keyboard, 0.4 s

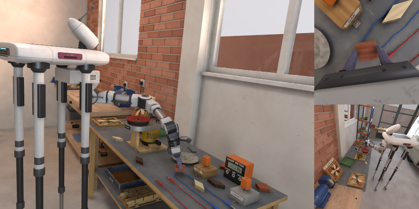R 180 577 1264, 34 94 -2, -4 0 -100, 56. Base. Camera 646, 2 19 98, 100 -9 0

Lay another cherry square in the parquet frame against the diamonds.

> a7 r58 w95 q2 x11
